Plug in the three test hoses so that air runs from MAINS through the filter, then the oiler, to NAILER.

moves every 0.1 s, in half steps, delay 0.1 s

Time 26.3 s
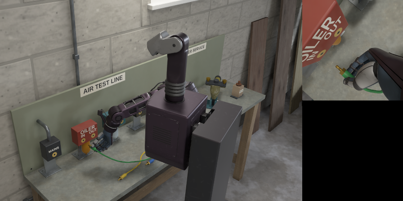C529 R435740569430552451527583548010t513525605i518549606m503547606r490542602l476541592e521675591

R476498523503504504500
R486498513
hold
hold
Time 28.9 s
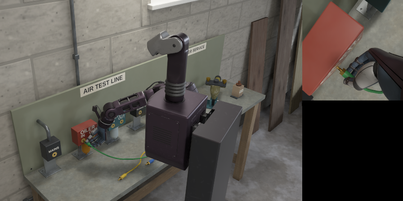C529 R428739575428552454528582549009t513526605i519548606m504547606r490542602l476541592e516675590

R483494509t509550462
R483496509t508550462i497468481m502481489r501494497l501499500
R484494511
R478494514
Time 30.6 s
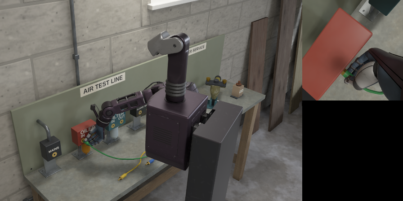C529 R426739577428552454528582549008t513527604i518549606m503547607r489542602l477540592e515675589

R503500493t501518494i500493496m501500497r500505499l498512501
Rt499497500i500506499m502509499r500513500l499519501
Rt499494500i500507499m503510499l501514499
Ri500506499m501508499r500511501
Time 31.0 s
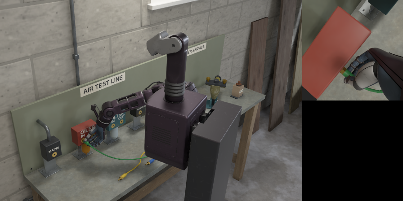C529 R426739577428552454527583549016t513525604i518554605m503554606r489552602l476556593e515675589

Rt499495500m501503500r500505500
Rt500498500i500501500l500501500
R502496500t500496500i500504500m500503500r500504500l500505500
R517488503t500497500i500503500r500504500
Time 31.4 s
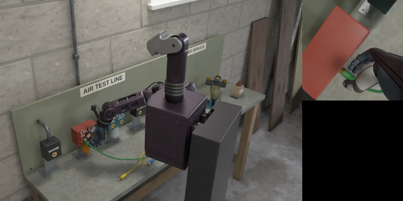C529 R427739577428552454528583549025t513520604i518558605m504558605r489558602l476559592e515675589

R533480500500502502500
R544472476503506504500e544482516
R547466447503512508500
R542468429503512508500e544518498
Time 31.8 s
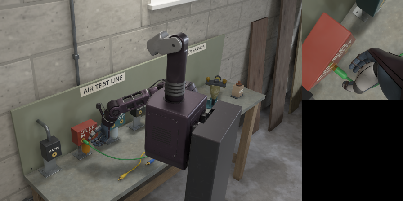C529 R435733573424550458527582549030t512518604i518560605m503561605r489561602l477563592e523673592

R534474433503512508500e547558477
R519484462e532554476
hold
R500500498
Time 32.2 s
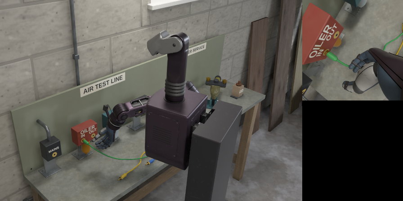C529 R439730564421548463527583549030t512518604i518560605m503561605r489561602l477563592e530681589

R498502498500500500500
hold
hold
R509504496507486495500e508506499
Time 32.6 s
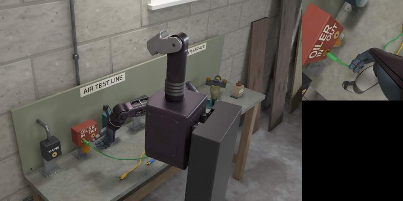C529 R439730564421548463528583549030t512518604i518560605m503561605r489561602l477563592e530681589

R522510496514470489500e510502500
R531516494520456486500
R533518494524450485500
R535518493528446485500
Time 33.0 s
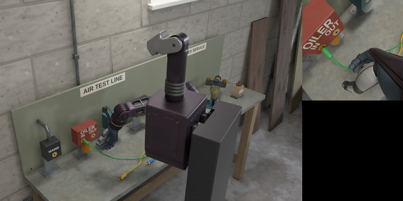C529 R445733563438560450518573566030t512518604i518560605m503561605r489561602l477563592e531680589

R537518493530446484500e500480510
R537520493532446486500e500480510
R537520491533448490500e503486508
R539522491533446492500
